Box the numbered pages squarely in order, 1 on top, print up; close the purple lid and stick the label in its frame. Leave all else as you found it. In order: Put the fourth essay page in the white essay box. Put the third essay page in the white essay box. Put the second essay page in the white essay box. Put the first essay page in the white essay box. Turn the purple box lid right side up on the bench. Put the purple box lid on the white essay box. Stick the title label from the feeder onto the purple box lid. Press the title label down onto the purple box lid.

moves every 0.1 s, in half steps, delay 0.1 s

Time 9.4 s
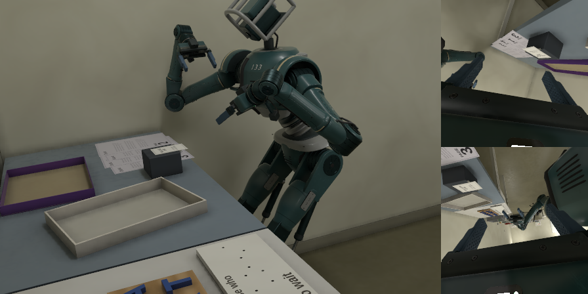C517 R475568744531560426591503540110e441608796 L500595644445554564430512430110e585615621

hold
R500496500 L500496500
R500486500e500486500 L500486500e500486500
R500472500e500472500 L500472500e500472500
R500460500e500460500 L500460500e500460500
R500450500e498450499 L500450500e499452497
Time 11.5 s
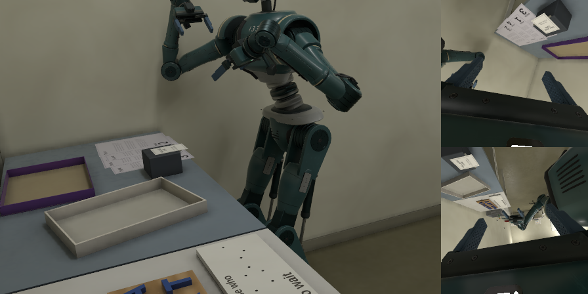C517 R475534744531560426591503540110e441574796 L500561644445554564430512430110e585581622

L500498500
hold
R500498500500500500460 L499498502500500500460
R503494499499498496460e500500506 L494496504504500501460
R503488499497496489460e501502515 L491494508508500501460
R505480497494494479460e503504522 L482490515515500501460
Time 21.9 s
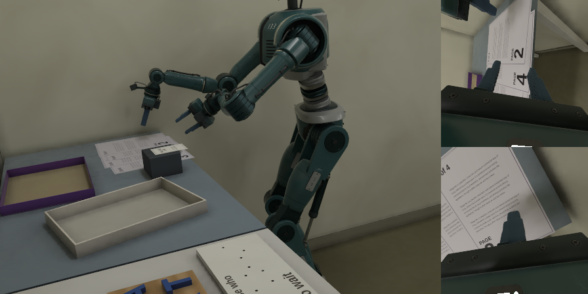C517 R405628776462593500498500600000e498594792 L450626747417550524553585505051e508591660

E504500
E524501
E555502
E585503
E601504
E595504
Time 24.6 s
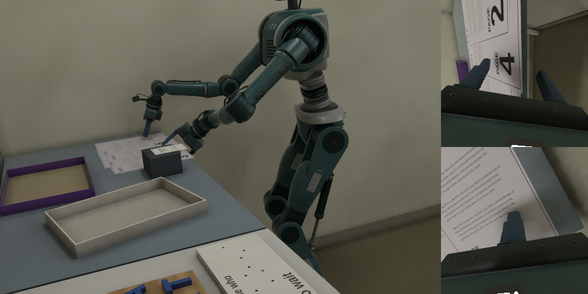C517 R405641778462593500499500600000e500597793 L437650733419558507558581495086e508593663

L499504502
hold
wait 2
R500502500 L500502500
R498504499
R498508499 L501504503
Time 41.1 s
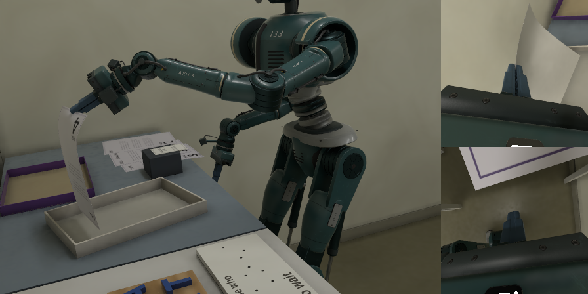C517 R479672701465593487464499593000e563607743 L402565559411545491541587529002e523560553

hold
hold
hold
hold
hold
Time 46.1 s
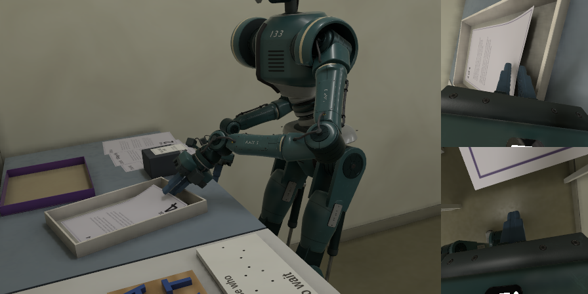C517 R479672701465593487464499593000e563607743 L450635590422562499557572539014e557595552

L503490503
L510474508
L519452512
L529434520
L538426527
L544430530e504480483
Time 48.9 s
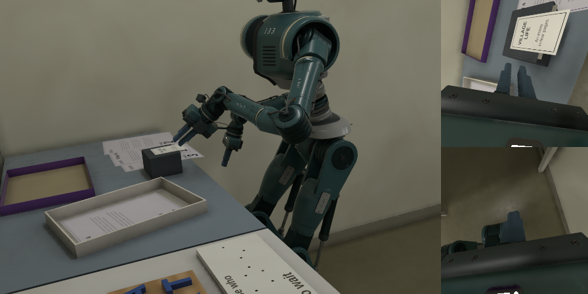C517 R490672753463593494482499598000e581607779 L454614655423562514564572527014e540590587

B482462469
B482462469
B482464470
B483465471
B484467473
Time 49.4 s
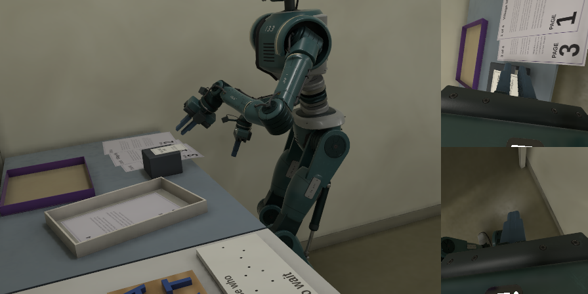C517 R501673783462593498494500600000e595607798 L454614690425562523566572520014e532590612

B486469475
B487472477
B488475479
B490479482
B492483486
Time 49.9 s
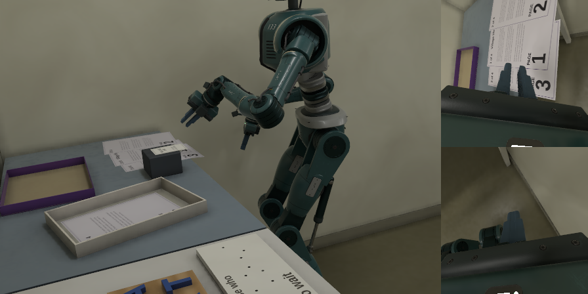C517 R511673802462593501501500600000e604607808 L457614712427562528568572515014e528590627

B494487489
B496490492
B498495496
hold
hold
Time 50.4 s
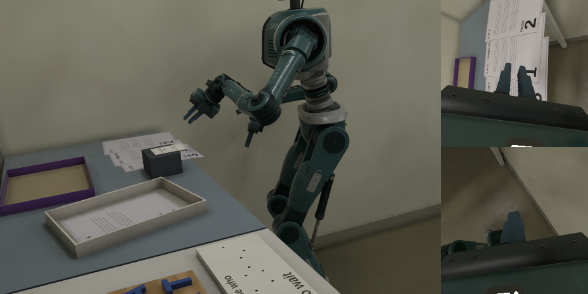C517 R515673810462593502504500600000e609607814 L458614722428562531568572513014e527590636

hold
hold
R488492492 L504500502498500495537
R472482483 L506500501494498489500
R447468472500498500500 L513498501489496480500
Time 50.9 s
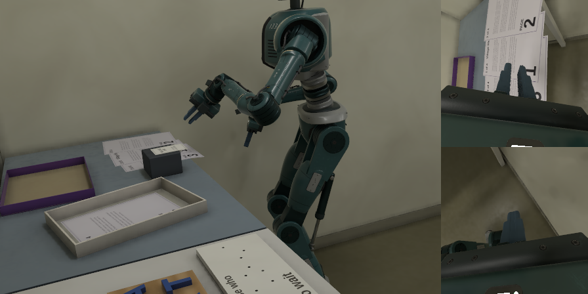C517 R513671808462593502504499600000e609608813 L459614721430565530570571512018e526590636

R429456462 L518498504486496472500
R418448454 L523496504486496467500
R415446451500498500500 L524496504485496465500
R413444450 L524498504484496467500
R415446451498498499500 L523500504484496471500
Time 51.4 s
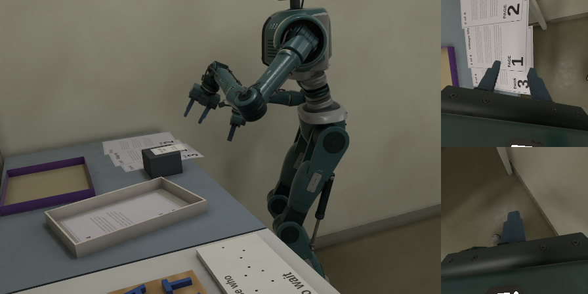C517 R491657796462593502503499600000e585620806 L465613722451586517587549506051e514587644

R413446450498498499500 L520508505489494484500
R415446451 L515516505493494501500
R420448453500498500500 L511526505498496519500
R424450455e401496482 L508530506500496529500
R429454462500498500500e408490485 L506530505502496529500
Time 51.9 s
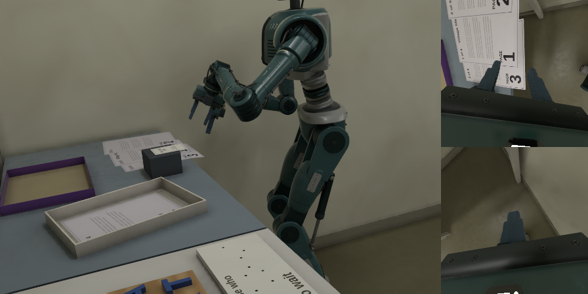C517 R471645785463593501501499600000e562624798 L468617723449586510586550507051e513588647

R431456463e414486481 L505530504502496529500
R434460462499498502500e417482485 L505528504502498529500
R436462462499498502500 L506526505502498529500
R438464461 L506526505502496529500
R437468459498498499500 L506526505502496529500
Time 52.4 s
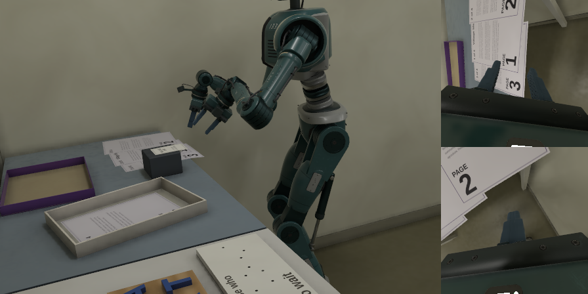C517 R453634775462593501500499600000e539620794 L470625725428569510569571511051e521595645

R436478456 L505526502502498529500
R434484451 L505528504501498527500
R434490446 L499534502501496527500
R431492443 L496542500501496527500
R431494443499498502500 L490544498503498523500
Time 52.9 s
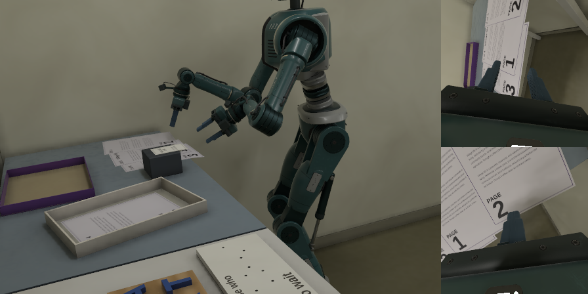C517 R434629761463593501500499600000e519608784 L470634725412546508547587515051e530603647

R432494441e440446486 L485544495501500518500e509508504
R440502449e445446491 L475534491501500512500
R447510457e451448491 L470524489501500507500
R463528466e467464496 L467514485
R477546479e483482499 L469508486
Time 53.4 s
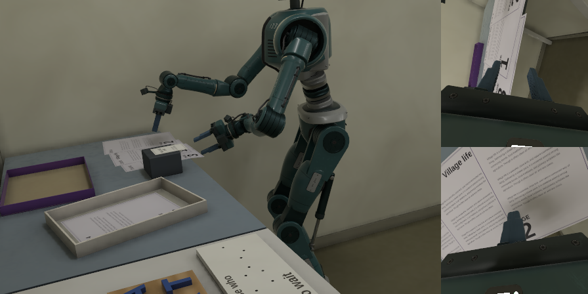C517 R419629750463593501500499600000e507596781 L465642724407537508537591516051e531604648

R488556492 L475504491
R497550497 L486500496
R500538500
R502528501
R502518501
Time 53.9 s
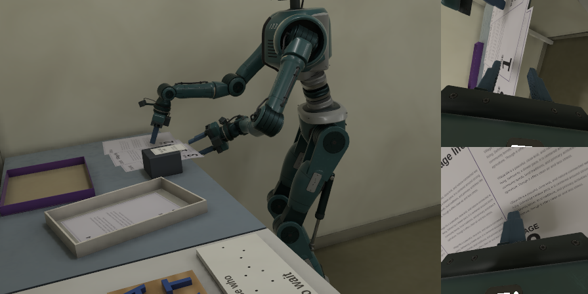C517 R417641748462593500499500600000e505594781 L461643722407537508538591516051e530603647

R500510500
hold
hold
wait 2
L500502500499500502460
L500502500499500502460
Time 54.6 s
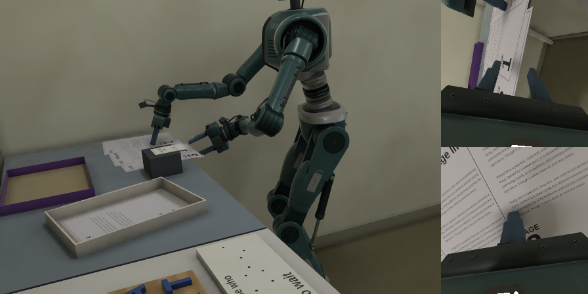C517 R417642748462592500499500600000e506594780 L461643722407537508538591516051e530603647

L500500500500500500460
L498500499501498498462
L498500499
L497500501500500500500
L500500500
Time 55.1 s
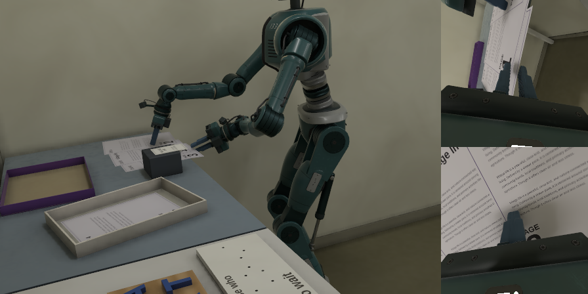C517 R417642748462592500499500600000e506594780 L461643722407537507537591516011e530603647

hold
hold
hold
L496490498
L495478498501500498500
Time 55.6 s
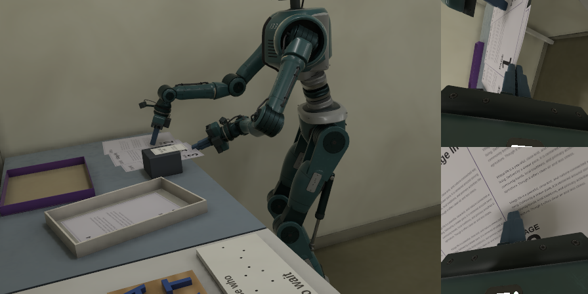C517 R417642748462592500499500600000e506594780 L461642722407536507537591516002e530603647

L492460494502500496500
L490444493502500495500
L485432489502500495500
L481426485502500495500e478464475
L473420477502500495500e476454471
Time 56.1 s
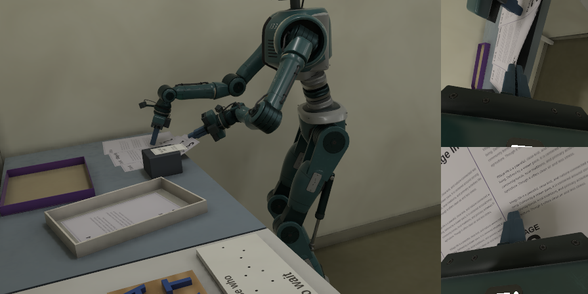C517 R417642748462592500499500600000e506594780 L458629720409540508541590518002e528599644

L465412471503500493500
L459410464503500493500
L454410462502500495500
L446410458502500495500
L443412457
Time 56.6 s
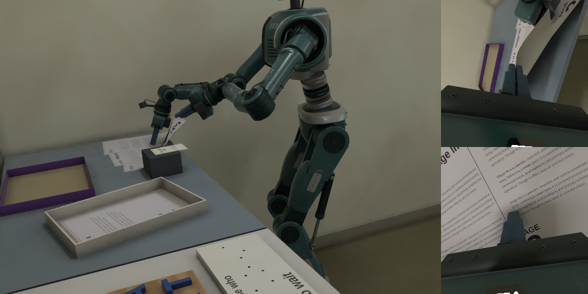C517 R417642748462592500499500600000e506594780 L448606711411545509546587519002e522585636

L444414455502500496500
L445416456502498496500e486440478
L446410458
L449408462503500499500
L453404463
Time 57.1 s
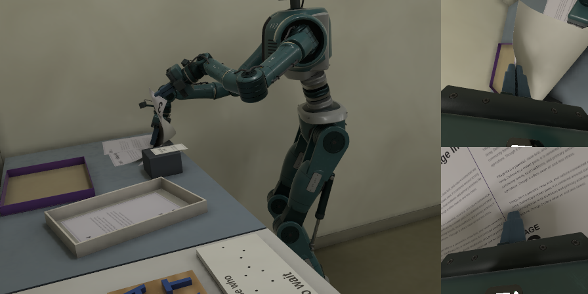C517 R417642748462592500499500600000e506594780 L434582700412547509548585521002e518570630

L456402465
L463400470
R502506501 L468398473499500502500
R499496502 L477404479498500504500
R497482503 L483414484498500504500
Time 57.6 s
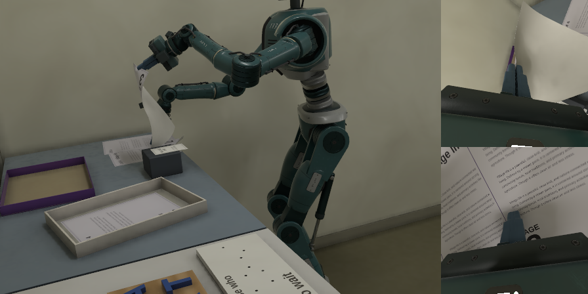C517 R417642748462592500499500600000e506594780 L423556692412546510547586521002e514558630

R497466507 L492440490498500504500
R505460518 L495464496
R520466533 L498486499
R533474543
R543478555
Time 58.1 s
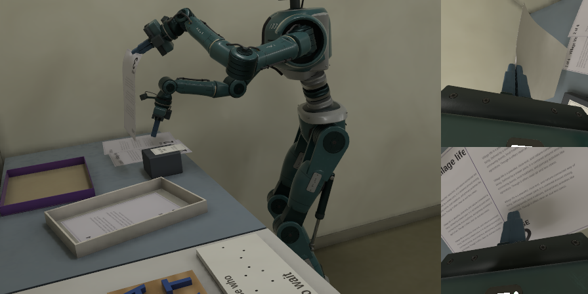C517 R420633754462593500499500600000e508598785 L421544690411545510546587520002e512553631

R549482562
R555484568
R560484571
R568490574
R571502571
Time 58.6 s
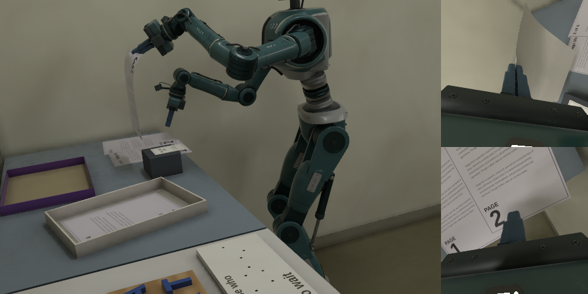C517 R434629769462593500499500600000e517608795 L422544690411545510546587520002e512553631

R577522567
R580538560
R583550555
R582556552
R583558550
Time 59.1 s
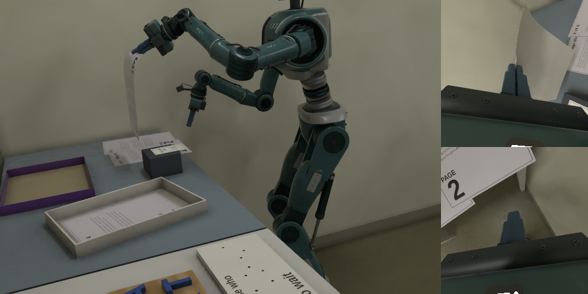C517 R455637785462593499499500600000e537619807 L422544690411545510546587520002e512553631

R583558550502502501500
R583558550
R584558551
R583558550
R583558550
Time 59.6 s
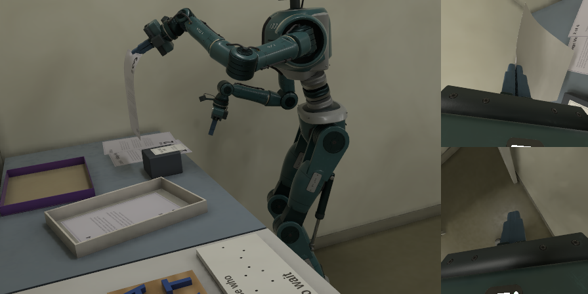C517 R477653798462592500499500600000e565622819 L422544690411545510546587520002e512553631

R583556550
R583556550
R579554549
R573550544
R555538534501502498500
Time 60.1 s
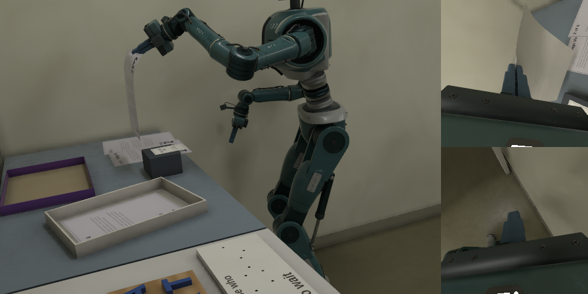C517 R501668812462592500499500600000e595611829 L422544690411545510546587520002e512553631

R537526521
R517514510
hold
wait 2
B500501501
R500500500 B502504503
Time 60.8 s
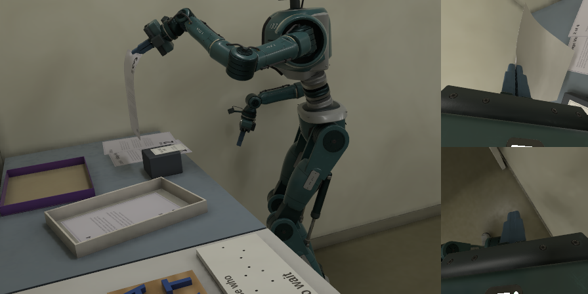C517 R506672815463593500500500600000e599609830 L422544690411545510546587520002e512553631

L501500498 B504508507
B506513511
B507517514
B509521517
B511525520
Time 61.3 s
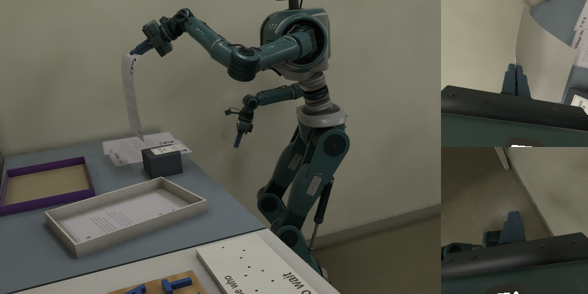C517 R501672806463593499496500600000e593609823 L421544678411545506545587521002e514553621

B512528523
B513531526
B514534528
B515536530
B515538531
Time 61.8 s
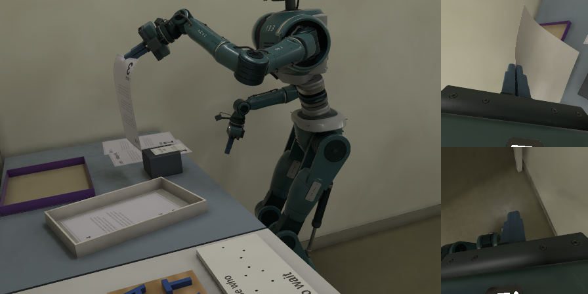C517 R490672786463593496488500599000e582609811 L422544651411545499543587525002e518553603

B516539532
B516539533
B516539533
B516539532
B516539532
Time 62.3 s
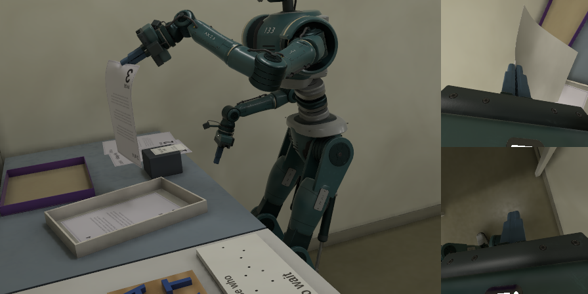C517 R479672754464593492476500597000e566609790 L426545613411545489540587530002e528553576

B515537530
B515535529
B514532527
B513529525
B511526522
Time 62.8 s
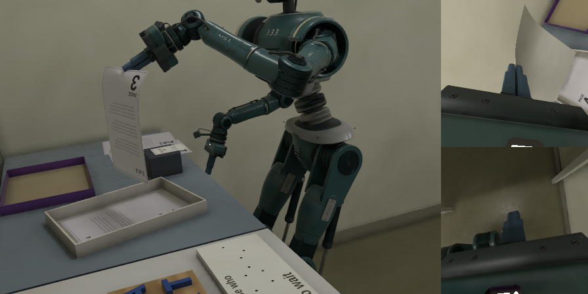C517 R471672724465593488466500594000e554609769 L435544577413545479536587534002e540553552

B510523519
B508520516
B506515513
B505511509
B503506505
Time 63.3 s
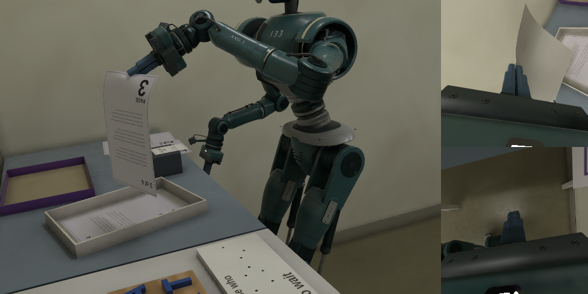C517 R468672705466593485459500591000e548609756 L442545556415545473534587537002e548553539

hold
hold
hold
hold
hold
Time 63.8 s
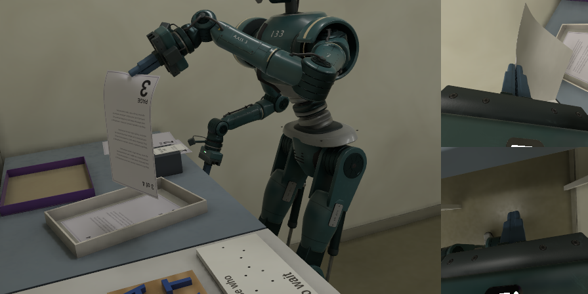C517 R468672703466593485459500591000e547609754 L443544554415545472534587537002e549553537

hold
L489506502500502500500
L473514503500504500500
L450526504500508500500
L432534504500510500500
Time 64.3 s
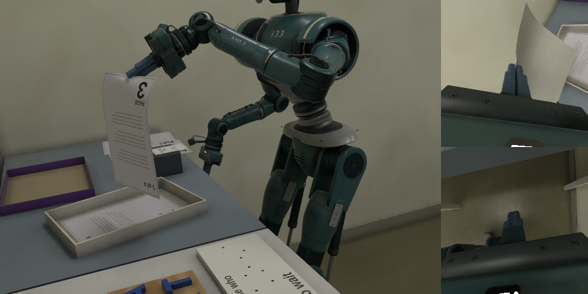C517 R468672702466593485459500591000e547609754 L439546554414545474534587536002e546554538

L417542506500512500500
L412544509500514500500
L412544509501516501500
L414544509500514503500
L419542508499512501500
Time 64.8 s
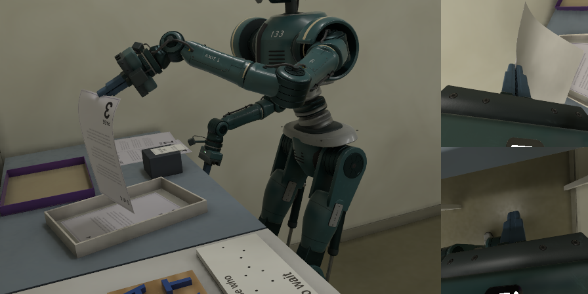C517 R468672702466593485459500591000e547609754 L419556556412545484539586532002e535557544

L429536507500512500500
L446526505500510500500
L464518502
L483508502
L494502500500502500500
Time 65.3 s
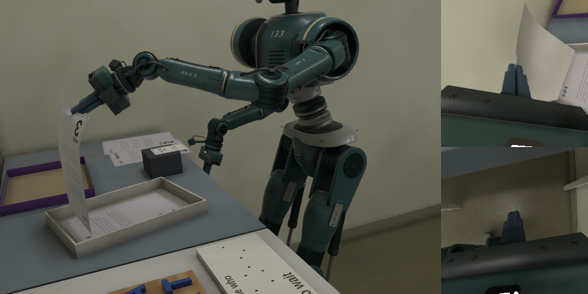C517 R468672702466593485459500591000e547609754 L403565558411545492541587528002e524559553

L500498500
hold
hold
L500500500
hold
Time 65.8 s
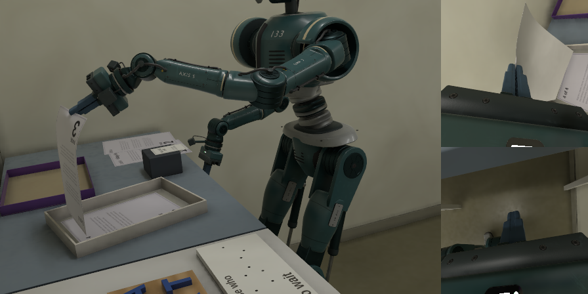C517 R468672702466593485459500591000e547609754 L402565558411545492541587528002e523558553

L501502499
hold
hold
hold
L499508499
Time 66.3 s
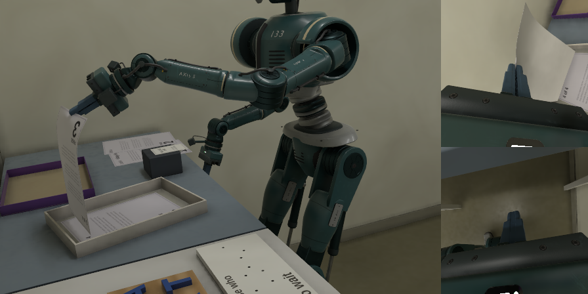C517 R468672702466593485459500591000e547609754 L402565557411545492541587528002e524559553

L497518500
L496532498
L496542498
L504550504
L518552514501500499500
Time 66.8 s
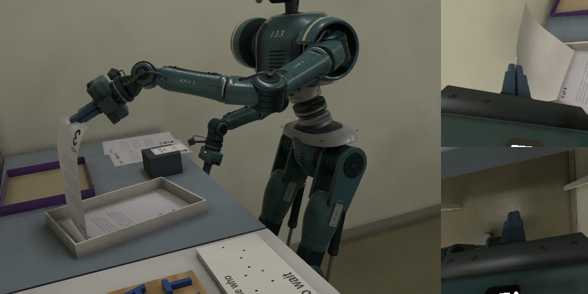C517 R468672702466593485459500591000e547609754 L401571557411545492541587528002e524561554

L537548526503500497500
L556548539503500495500
L567548545503500495500e550530475
L572552548505500493500
L569560548505500493500
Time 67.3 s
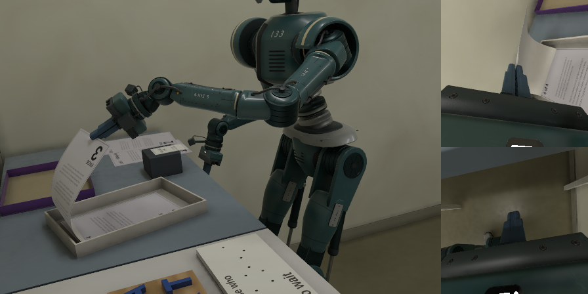C517 R468672702466593485459500591000e547609754 L412584565412547493544585530002e533570549

L565564546505500493500
L563570543506500492500
L561572542506500492500
L560578540505502490500
L554578537503500492500
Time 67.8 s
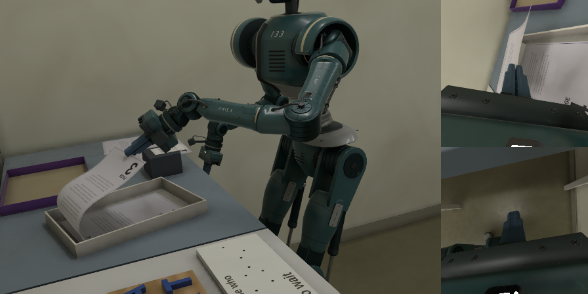C517 R468672702466593485459500591000e547609754 L430601577415553495549581534002e544580547

L550580536505500493500
L548582533505500493500
L544578528505500493500
L537572526505500493500
L529562520505500493500
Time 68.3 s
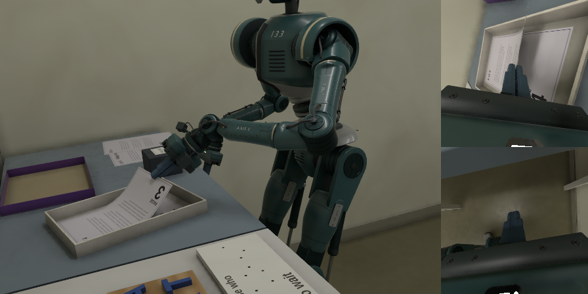C517 R468672702466593485459500591000e547609754 L445624586419559498554576537002e555591550

L523554517505500493500
L516540512
L512526508
L505512503501500499500
L501504501
